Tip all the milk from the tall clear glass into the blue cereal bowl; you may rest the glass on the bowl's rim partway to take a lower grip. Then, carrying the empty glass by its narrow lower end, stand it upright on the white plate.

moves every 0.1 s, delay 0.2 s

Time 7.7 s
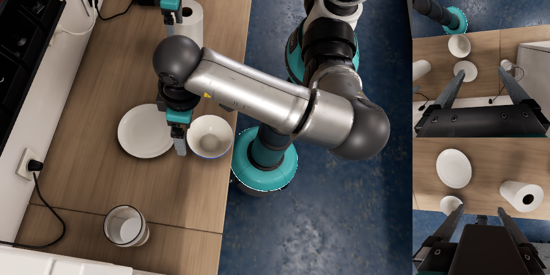C567 R478669396500600500515500599080e513626451 L489650315500600500486500401080e552603296

hold
R500498500 L500498500
R500492500e500492500 L500492500e500492500
R500484500e500483500 L500484500e500483500
R500477500e500478500 L500477500e500478501
R500475500e500477499 L500475500e500478501
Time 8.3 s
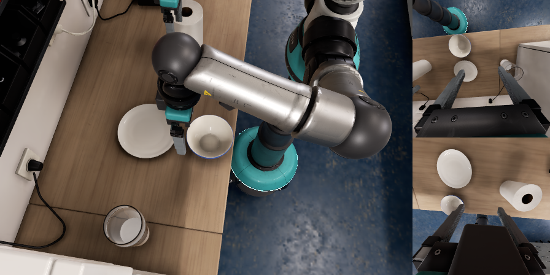C567 R478665396500600500515500599080e513622451 L489646315500600500486500401080e552600296

R500476500e500478499 L500476500e500478501
R500478500e500479500 L500478500e500479501
R500481500e500480500 L500481500e500480500
R500480500e500480500 L500481500e500480500
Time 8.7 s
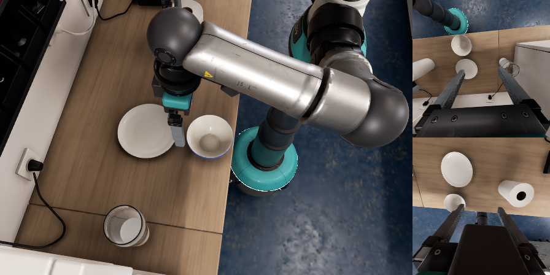C567 R478655396500600500515500599080e513612450 L489635315500600500486500401080e551590297

R500480500e500480500 L500481500e500480500
R500481500e500481500 L500481500e500481499
R500486500e499483502 L500485500e500482498
R500493500e499490502 L500493500e500489498
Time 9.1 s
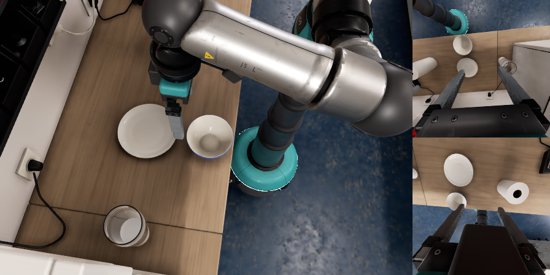C567 R478646396500600500515500599080e513603450 L489626315500600500486500401080e551581297

hold
hold
hold
hold
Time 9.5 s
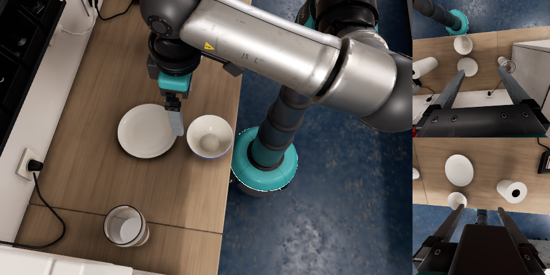C567 R478644396500600500515500599080e513601451 L489625315500600500486500401080e551579296

L500502500500503499500
R500500500 L500506499500506499500
L500511498499510498500
L501515497499515497500
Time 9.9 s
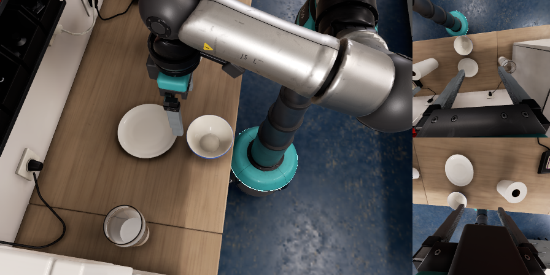C567 R478644396500600500515500599080e513601451 L489626315501600500481500402080e551579296

L501518496499518496500
L500520496498518496500
L500520495498518496500
L500519495498519496500
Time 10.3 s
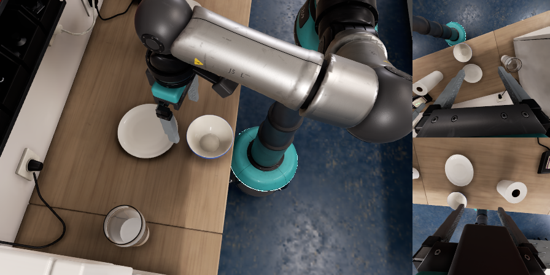C567 R478644396500600500515500599080e513601451 L489634314506600497457500410080e548583293

L500520496498519496500
L500520495497518497500
L500520495497518497500
L500520495496518497500
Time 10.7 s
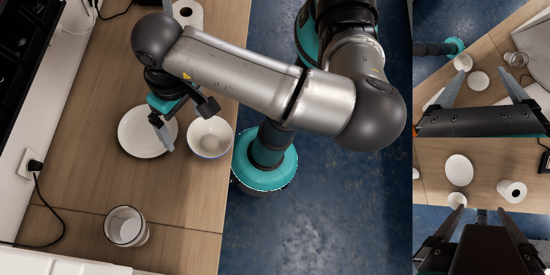C567 R478644396500600500515500599080e513601451 L489642312510599491434500425080e545586292

L500520494496518497500
L499520494496518497500
L499521494496518498500
L499521493496518498500
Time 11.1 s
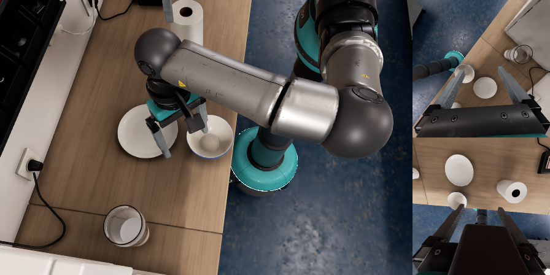C567 R478644396500600500515500599080e513601451 L489651309511598482415500447080e542589291

L498521493495519498500
L498521493495518498500
L498522493495518499500
L498522493495518499500
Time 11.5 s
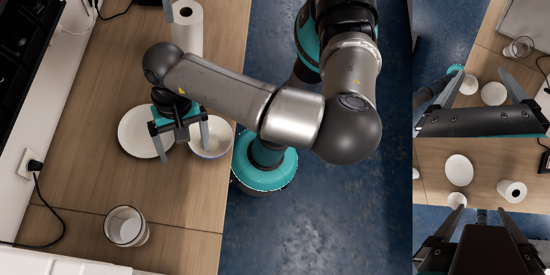C567 R478644396500600500515500599080e513601451 L488661306508596472404500473080e541592290

L498522492494518500500
L497522492494518500500
L497522492494518500500
L496522492494518500500
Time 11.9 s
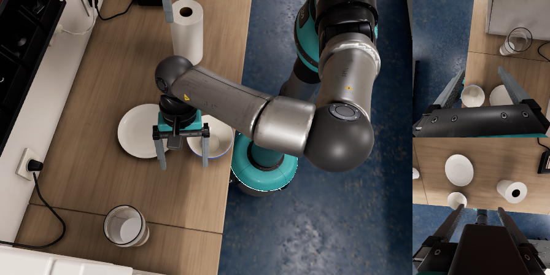C567 R478644396500600500515500599080e513601451 L487671303500593463400500500080e540596288

L496523492494518501500
L496523491494518502500
L496523491494518502500
L495524491494518502500
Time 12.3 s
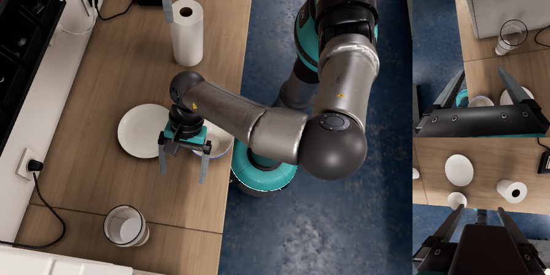C567 R478644396500600500515500599080e513601451 L485681299488589456404500527080e540600286

L495524491494518503500
L495524491494517504500
L494524490494517505500
L494525490494518505500
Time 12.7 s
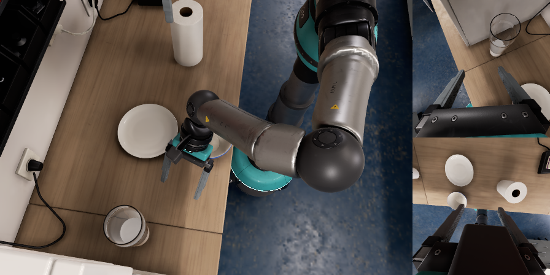C567 R478644396500600500515500599080e513601451 L483691295472584454415500552080e541606284

L493525490493518505500
L492525490493517506500
L492526489494517507500
L491526489494517507500
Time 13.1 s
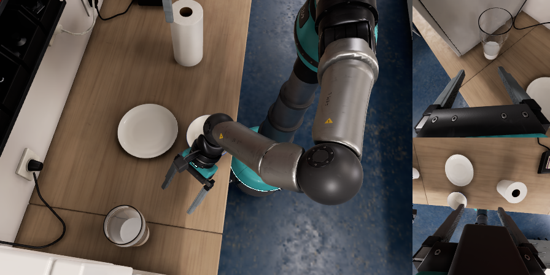C567 R478644396500600500515500599080e513601451 L480703291453576456431500573080e543613281

L490526489494516508500
L489526489495516510500
L488526489495516511500
L487525489495515511500
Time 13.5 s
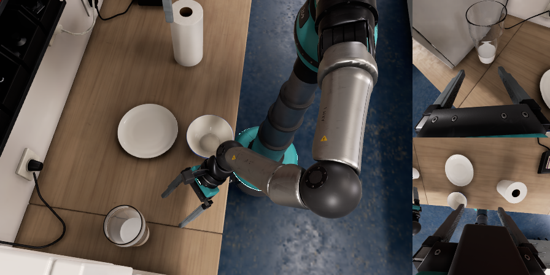C567 R478644396500600500515500599080e513601451 L475714286434566463451500587080e549625278

L487523491495512511500
L487519493496509511500
L489512496497506508500
L493507498498504505500
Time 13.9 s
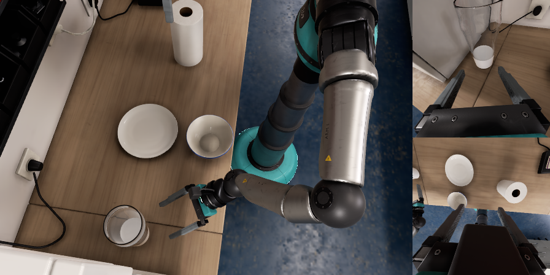C567 R478644396500600500515500599080e513601451 L469725282419551472468499595080e559644278

hold
hold
hold
hold
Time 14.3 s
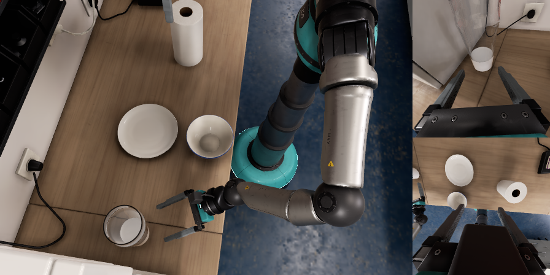C567 R478644396500600500515500599080e513601451 L468726281416547475471500596080e561649279

L495503498
L489507497
L483512498500499500500
L479515498500498500500
L478515497500498500500
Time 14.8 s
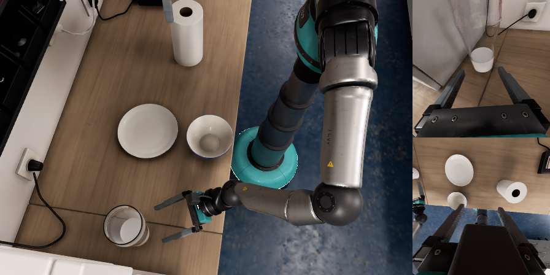C567 R478644396500600500515500599080e513601451 L464728280416547474471500596080e561655281

L479513496
L483510496
L489507497
L495503499
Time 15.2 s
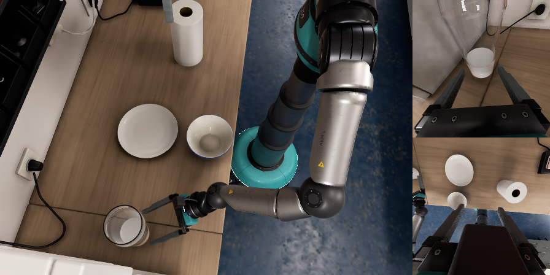C567 R478644396500600500515500599080e513601451 L455734279416547472469500595080e557665287

L499501500
hold
hold
L496502498
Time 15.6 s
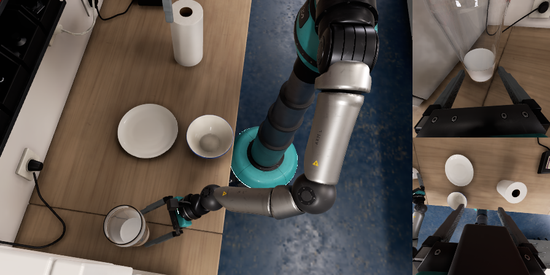C567 R478644396500600500515500599080e513601451 L453736278416547472469500595080e556666288

L491505496
L486509494
L482511494
L484510495
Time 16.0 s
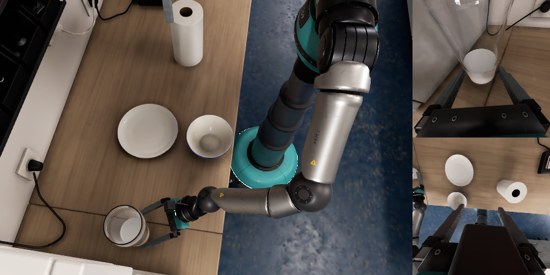C567 R478644396500600500515500599080e513601451 L449738277416547472469500595080e553669291

L488507497
L494503499
hold
hold
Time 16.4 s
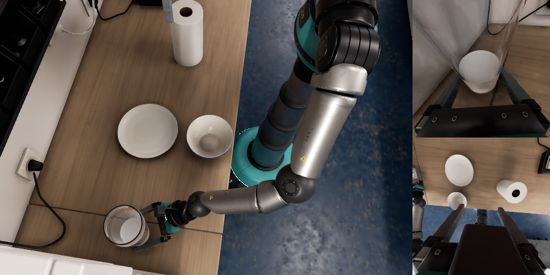C567 R478644396500600500515500599080e513601451 L443741275416547472469500595080e549673295

hold
L500501499500500500460
L500500499500500500460
L500500500500500500460
L500500501500500500490
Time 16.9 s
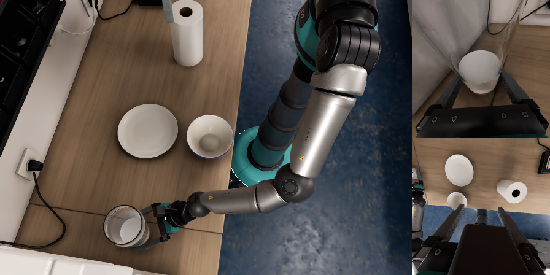C567 R478644396500600500515500599080e513601451 L443741275416547472469500595075e549673295

L500496501500500500490
L500491501500501500490
L503481502500504500500
L508472508500509501500
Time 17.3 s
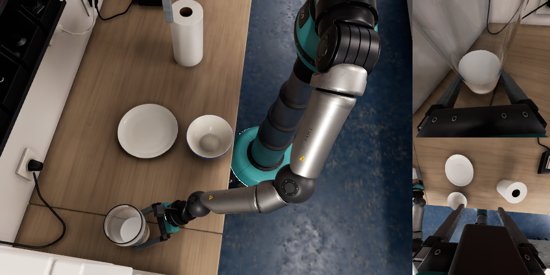C567 R478644396500600500515500599080e513601451 L444740275416547473469500595075e549672294

L513470514499513500500
L515475516497514500500
L514482516494514500500
L514487517491514500500
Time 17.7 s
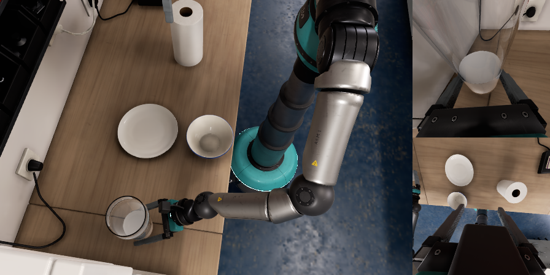C567 R478644396500600500515500599080e513601451 L449729280413547486486502599075e556660285

L513489516490513500500
L512491515489512500500
L512493514488511501500
L513494514488511502500
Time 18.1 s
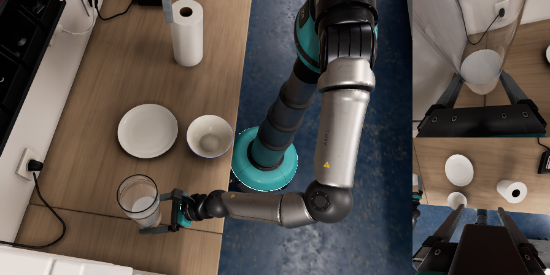C567 R478644396500600500515500599080e513601451 L455725288411546497506518598075e559653281

L514495515488511502500
L514496515488511503500
L514497515488511503500
L515497514488510504500
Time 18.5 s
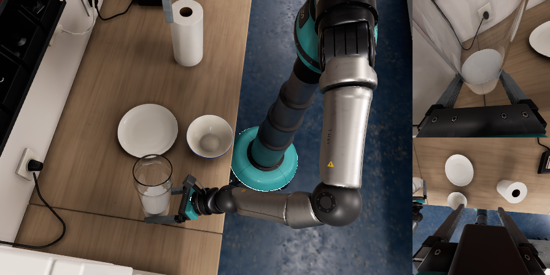C567 R478644396500600500515500599080e513601451 L461723294410543503521537591075e561649279

L515498514487509504500
L516500515487509504500
L515500515487508505500
L515501514487507506500e510509502
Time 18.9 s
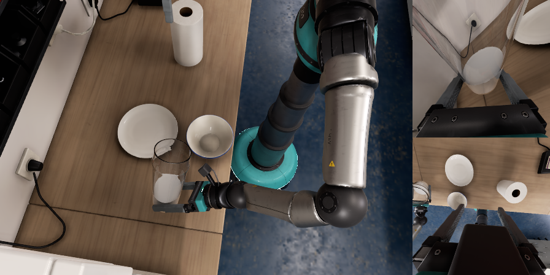C567 R478644396500600500515500599080e513601451 L468723301408539508530556577075e562647279

L514503513488506506500
L512503511489504506500
L508502508492502504500
L505502506495501503500
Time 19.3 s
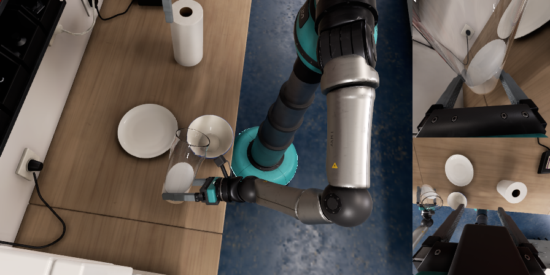C567 R478644396500600500515500599080e513601451 L473724306406532508530573562075e567652280

L503501503
hold
hold
hold
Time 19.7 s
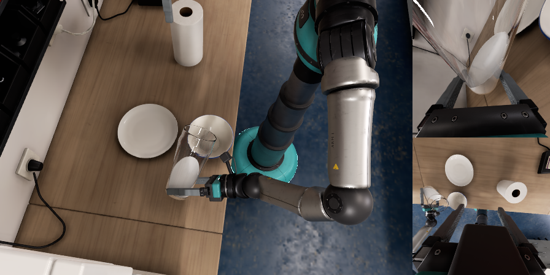C567 R478644396500600500515500599080e513601451 L475725308405530507529577558075e568654281

L499498499499500501500
L499498498496500502500
L499497497493500503500
L500496496491500505500
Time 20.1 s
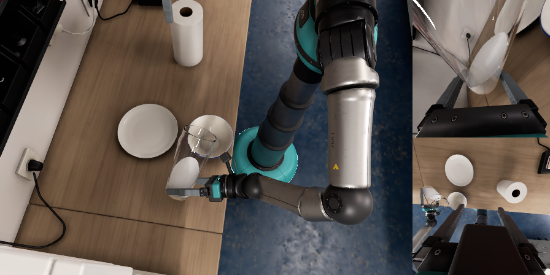C567 R478644396500600500515500599080e513601451 L474725307404529506528579555075e568655281

L500495496490500506500
L501496497489501506500
L500496498490500505500
L500497499493500504500
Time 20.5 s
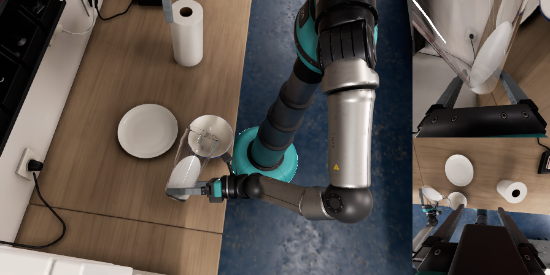C567 R478644396500600500515500599080e513601451 L474723305402521503521589541075e570658282

L500497499495500503500
L500497499496500502500
L500497499497500502500
L500497500498500502500
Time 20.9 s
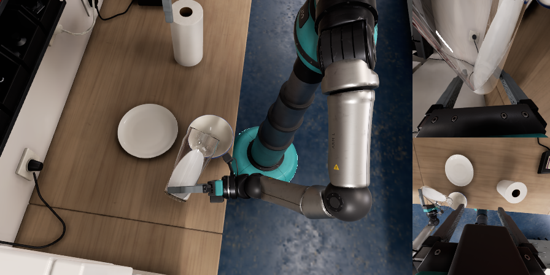C567 R478644396500600500515500599080e513601451 L474722305401517500516594531075e571660283

L500497501499500501500
L500497500499500500500
L500498500499500500500
L500498500499500501500
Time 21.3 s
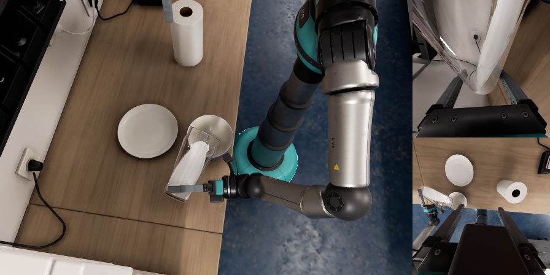C567 R478644396500600500515500599080e513601451 L474721304401515500514595528075e571660284

L500497500
L500497500500500501500
L500498500499500501500
L500498500499500501500
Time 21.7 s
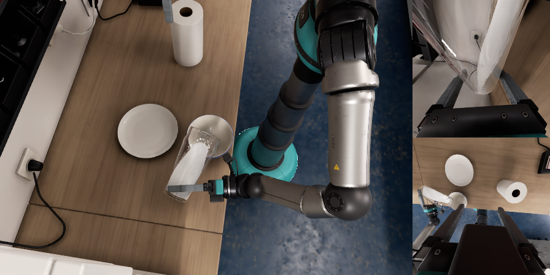C567 R478644396500600500515500599080e513601451 L474721304401513499513596526075e571660284

L500497501499500501500
hold
L500497501499500500500
L500497500499500500500
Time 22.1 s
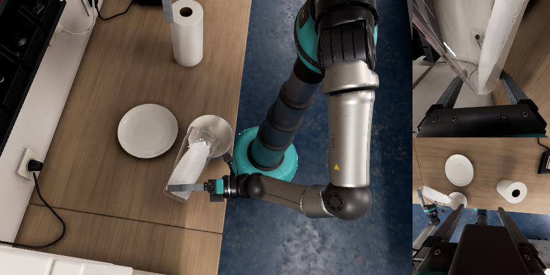C567 R478644396500600500515500599080e513601451 L474720304401512499511597523075e571661284

L501497500499500501500
L501497500
L501497500499500501500
L500496500
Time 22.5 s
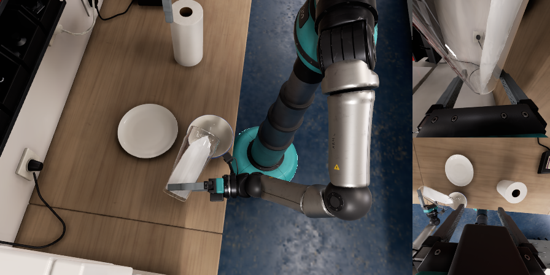C567 R478644396500600500515500599080e513601451 L474719304401511498510597520075e571661284

L500497501499500501500
L500496501499501501500
L500497500498501501500
L500496500498500501500
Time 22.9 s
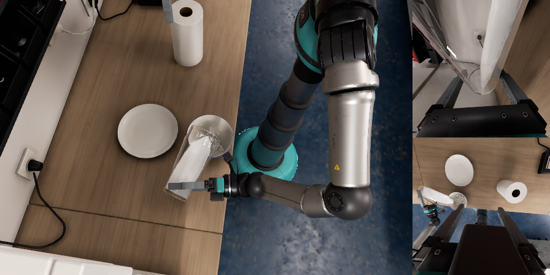C567 R478644396500600500515500599080e513601451 L474718304400509499508598517075e571661284

L501496501499499501500
L501495501499500501500
L501496501498500501500
L500495501498500501500
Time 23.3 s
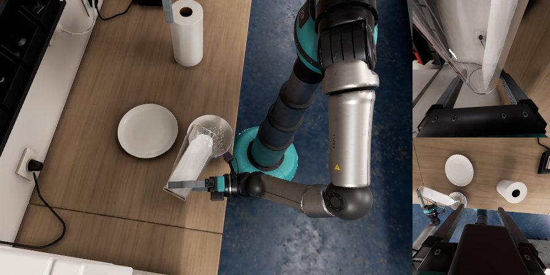C567 R478644396500600500515500599080e513601451 L474717305400507498506599513075e572661284

L500495501499500501500
L500495501498500501500
L501495501498500501500
L501495501498500501500
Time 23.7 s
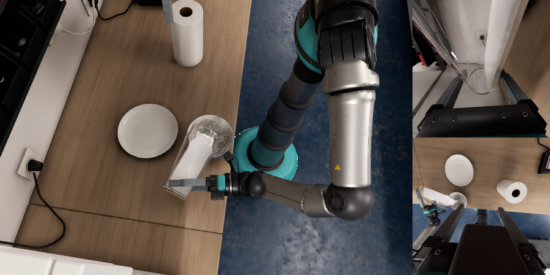C567 R478644396500600500515500599080e513601451 L474715305400505498504600508075e572660284

L500494501498500502500
L500494501498500502500
L501493502497500502500
L501491503496500502500
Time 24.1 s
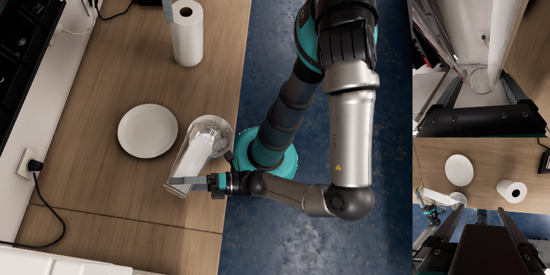C567 R478644396500600500515500599080e513601451 L474713305400502497502600504075e572660284

L502488504494500503500
L503485505492501504500
L504482507490501505500
L504478510489500507500
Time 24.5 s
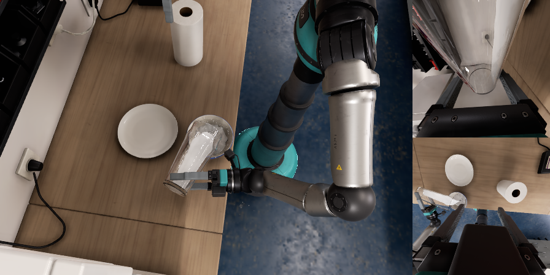C567 R478644396500600500515500599080e513601451 L475708307400497498497600493075e572659283

L505477511488500507500
L506478512488500507500
L506479513488501506500
L507482513489500506500
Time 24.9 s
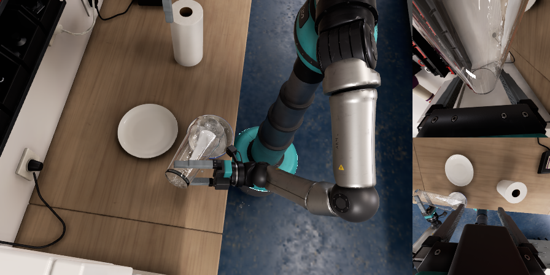C567 R478644396500600500515500599080e513601451 L477698311401486499487596474075e573657282

L505486510492500505500
L503492507496500503500
L501495503498501501500
hold
